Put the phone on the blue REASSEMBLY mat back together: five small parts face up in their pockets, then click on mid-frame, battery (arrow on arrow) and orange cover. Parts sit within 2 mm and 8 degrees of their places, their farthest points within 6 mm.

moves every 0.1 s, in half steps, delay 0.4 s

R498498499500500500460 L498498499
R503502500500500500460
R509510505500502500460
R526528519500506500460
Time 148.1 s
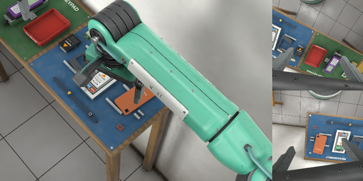C560 R497675352500600500412500548110e559632284 L427673407500600500412500548110e334631410

R546550535500510500460
R563568546500514500477
R571576553500516500500
R572580554500516500500e502534507
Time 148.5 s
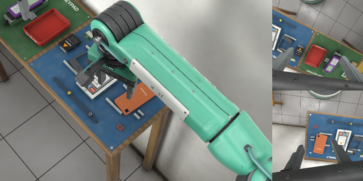C560 R499677353500600500413500549054e559632284 L427673407500600500412500548110e334631410

R572580557503516500500
R571580556503516500500
R571580553501516498500
R555576543501512498500
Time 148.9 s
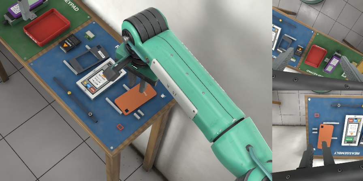C560 R513693364499600499419500558020e560641284 L427673407500600500412500548110e334631410

R537570528501508498500
R517550514503504500500
R505526504503502500500
R500510500
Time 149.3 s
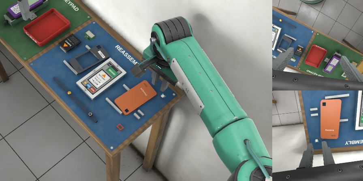C560 R529711375499600499426500568020e560648287 L427673407500600500412500548110e334631410

hold
hold
hold
hold
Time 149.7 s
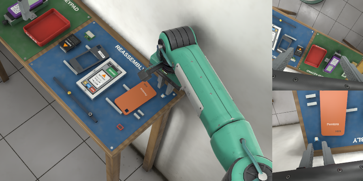C560 R533721378500600500428500570020e559654289 L427673407500600500412500548110e334631410

hold
R498496496
hold
R498496499
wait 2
R500506497500502500500
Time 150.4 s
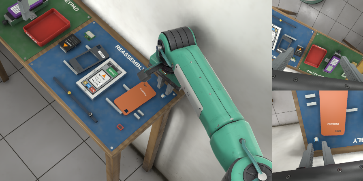C560 R533721378500600500428500570020e559654289 L427673407500600500412500548110e334631410

R503514497
R503520497500502500500
R500522497
R500520497498502499500
R500516497
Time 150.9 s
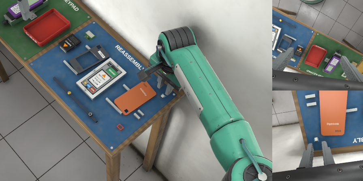C560 R533721378500600500429500570020e559654289 L427673407500600500412500548110e334631410

R498510499501500498500
R498506499
R498508499
R498510499e498500506
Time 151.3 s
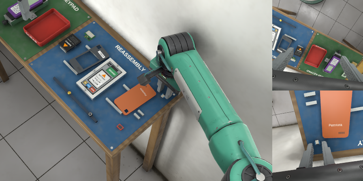C560 R533726378500600500430500571020e559656290 L427673407500600500412500548110e334631410

R498506499
hold
hold
R500500500
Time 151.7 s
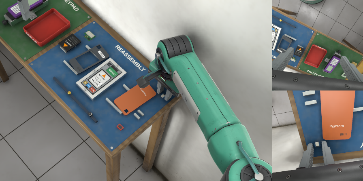C560 R533729378501600500430500571020e559657290 L427673407500600500412500548110e334631410

R501496498
R501494498
hold
hold
hold
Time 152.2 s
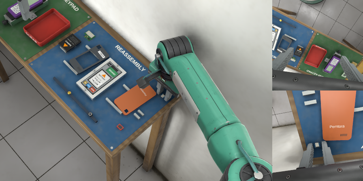C560 R533729378500600500430500571020e559657290 L427673407500600500412500548110e334631410

R498498499
hold
R498498499500500500486
hold
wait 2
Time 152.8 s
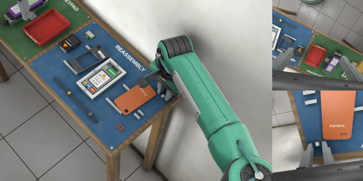C560 R533729378500600500430500571020e559656290 L427673407500600500412500548110e334631410

R498496499
R498488499
R497478497
R490470500
R476466501
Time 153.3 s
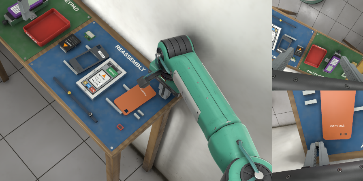C560 R533729378500600500430500571007e559656290 L427673407500600500412500548110e334631410

R445474504
R415488505
R393496508
R384498508500502500500
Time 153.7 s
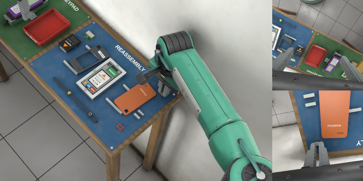C560 R532724378500600500430500571007e559655290 L427673407500600500412500548110e334631410

R381500509e466502563
R383500507e461498566 Le502502501
R386500507
R397502506
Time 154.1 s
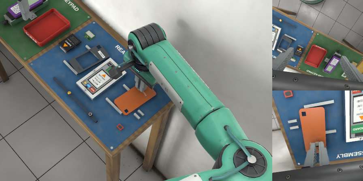C560 R512721380500600500430500571007e556654297 L427673407500600500412500548110e334631410

R422502506
R452512502
R480510499
R496506499
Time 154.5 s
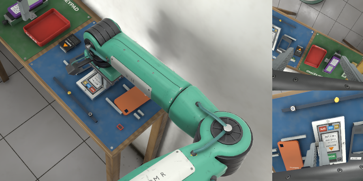C560 R487722382501600500430500572007e548654311 L427673407500600500412500548110e334631410

hold
hold
hold
hold
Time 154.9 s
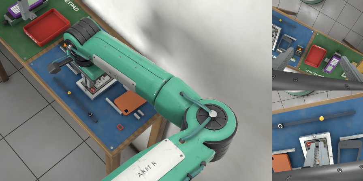C560 R478724383500600500430500572007e542656318 L427673407500600500412500548110e334631410

hold
R503500497
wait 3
R498500499
R497502500
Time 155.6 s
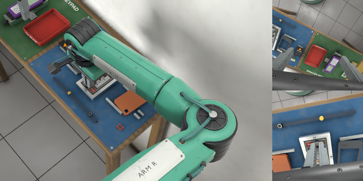C560 R478724383500600500430500572007e543656318 L427673407500600500412500548110e334631410

R497502500
R498502499
R500504497
R500504497
R500504497
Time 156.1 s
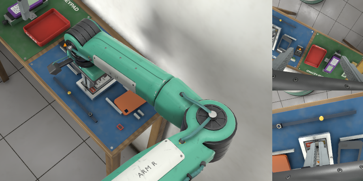C560 R477725383500600500430500572007e542656318 L427673407500600500412500548110e334631410

hold
hold
hold
hold
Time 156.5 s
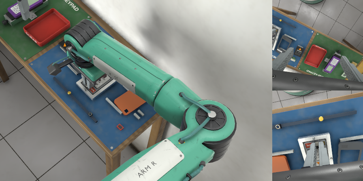C560 R477726383500600500430500572007e542657318 L427673407500600500412500548110e334631410

hold
hold
hold
R500504497
hold
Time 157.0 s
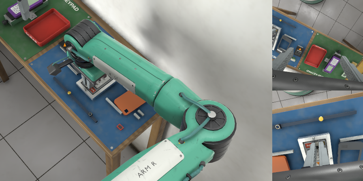C560 R477726383500600501430500572007e542657318 L427673407500600500412500548110e334631410

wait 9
R503502497
R501502496
hold
hold
R500500497
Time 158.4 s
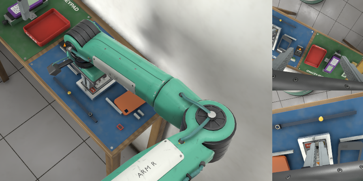C560 R477726383500600501430500572007e542657318 L427673407500600500412500548110e334631410

hold
hold
R500502497
hold
hold
R500498497
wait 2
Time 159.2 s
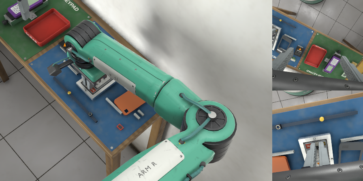C560 R477726383500600500430500572007e542657318 L427673407500600500412500548110e334631410

hold
R500498500500500500507
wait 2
R500498497
R500496497
R500490497
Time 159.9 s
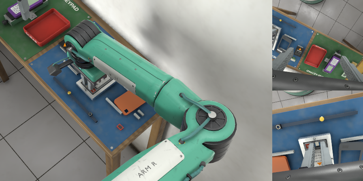C560 R477726383500600500430500572014e542657318 L427673407500600500412500548110e334631410

R500482500500500500527
R500474510
R498474527
R495484556
R495494581500502500500
R494500596
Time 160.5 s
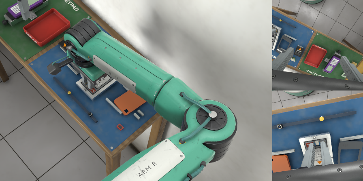C560 R477724383500600500430500572024e542656318 L427673407500600500412500548110e334631410

R493500600
R493498603
R493498603
R494500599
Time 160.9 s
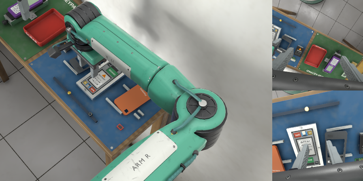C560 R477721395500600500431500572041e536655325 L427673407500600500412500548110e334631410

R495504584
R496510559
R499512533
R501510511
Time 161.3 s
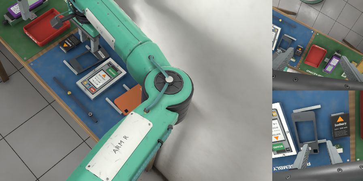C560 R476721419500600499431501572041e521656338 L427673407500600500412500548110e334631410

R502506501
hold
hold
R503506497
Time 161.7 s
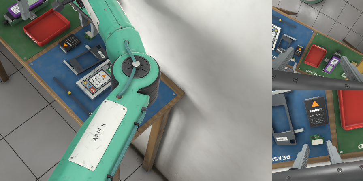C560 R475723433500600499431501572041e507658346 L426673407500600500412500548110e334631410

R507514495
R507516495
R504516495
R501512496
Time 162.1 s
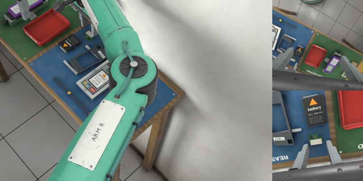C560 R475724433501600500431500572041e506658346 L427673407500600500412500548110e334631410

R500506497
hold
hold
hold
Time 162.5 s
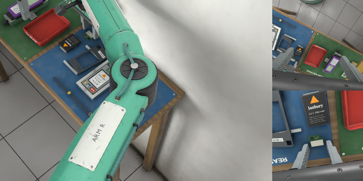C560 R476728433501600500431500572041e506660346 L427673407500600500412500548110e334631410

hold
hold
R501496496
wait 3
R500498497500500500483
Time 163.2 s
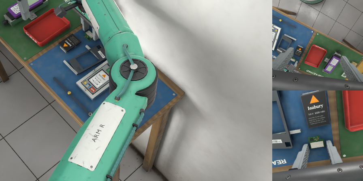C560 R476729433501600500431500572041e506661346 L427673407500600500412500548110e334631410

hold
hold
hold
R503494497
R503484497
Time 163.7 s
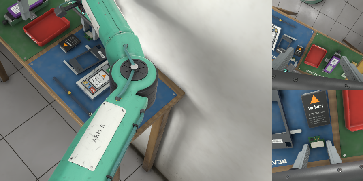C560 R476729433501600500431500572029e506661345 L427673407500600500412500548110e334631410

R499472494502504501500
R500464490502512501500
R505468478500532500500 L501498496
R506482464498558499500
R510494454498580499500
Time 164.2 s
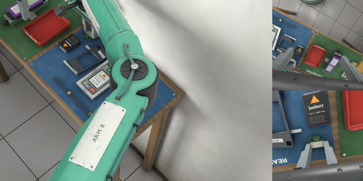C560 R476727433501600500431501572029e507660345 L427673407500600500412500548110e334631410

R511498449500592500500
R512498448499596502500
R512498448499598502500
R512498450500598500500
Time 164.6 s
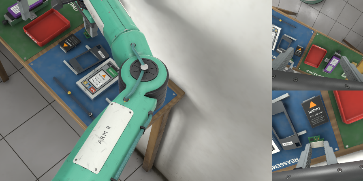C560 R476722429501600500452500588029e512657343 L427673407500600500412500548110e334631410

R515498453500600500500
R520498454500600500500
R521498455499598502500
R521498458499598502500
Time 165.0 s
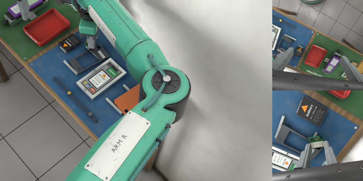C560 R479722418500600500522500597029e523657336 L427673407500600500412500548110e334631410

R522498461500598500500
R525498463498600499500
R529498464498600499500e527496470
R528500466500596500500e527498470
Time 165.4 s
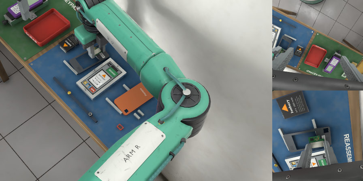C560 R483721408500600500583500555029e532657329 L427673407500600500412500548110e334631410

R527500468501592498500e523500475
R523504472498576499500
R517506483500552500500
R508512491500528500500
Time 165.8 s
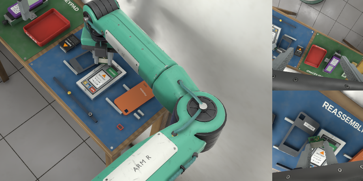C560 R488721400500600500598500482029e539657322 L427673407500600500412500548110e334630410

R502510494
R500504497500502500500
hold
hold
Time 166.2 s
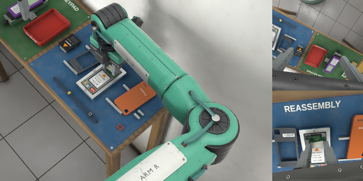C560 R493723394500600501573500432029e544657317 L427673407500600500412500548110e334631410

hold
hold
hold
R500498500
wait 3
R498500499
R497504497
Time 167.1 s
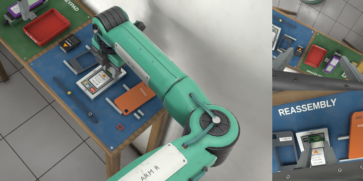C560 R493724394500600500570500429029e544658316 L427673407500600500412500548110e334631410

hold
R500502497
R501504498
R501504498
R500502497
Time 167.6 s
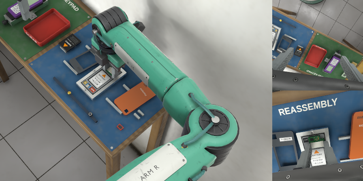C560 R493725394500600500570500429029e543658317 L427673407500600500412500548110e334631410

R498502499
hold
hold
R500502497500502500510
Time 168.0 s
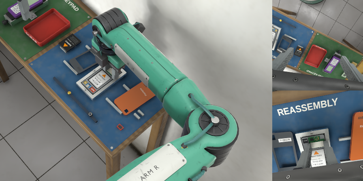C560 R493726394500600500570500429029e543659317 L427673407500600500412500548110e334631410

R500502497500502500507
hold
hold
R500500497
R500494497
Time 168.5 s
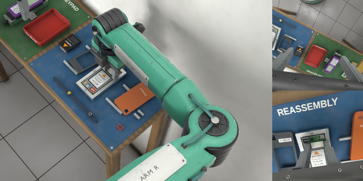C560 R493726394500600501569500428038e543659317 L427673407500600500412500548110e334631410

R500484497500498500489
R502474491500492500500
R504474480500480500500
R508484455500456500500
R513494431500430500500
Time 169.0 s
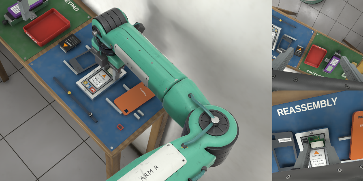C560 R493725394500600500569500428026e543659317 L427673407500600500412500548110e334631410

R517498416500414500500
R518498409500408500500
R519498407498404499500e538492428
R519498407498404499500e534488430
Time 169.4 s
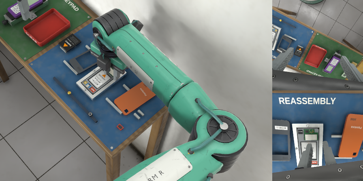C560 R495721387500600501586500448025e547657313 L427673407500600500412500548110e334631410

R517500410497408500500e530490429
R516504417497414500500e527500429
R513506441500436500500e518500447
R506514461500460500500e509504471
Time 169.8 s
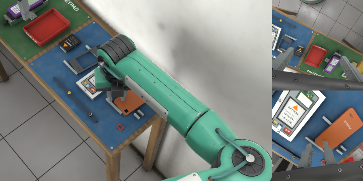C560 R499721367501600501599499517025e556655297 L427673407500600500412500548110e334630410

R501510483500480500500
R499508494
hold
hold
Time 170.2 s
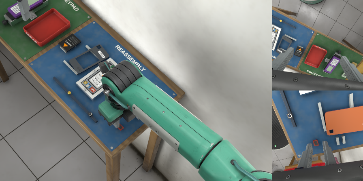C560 R502722352500600501574499567025e561654283 L427673407500600500412500548110e334630410

hold
hold
R498506499
R498512499
R498516499499500502500
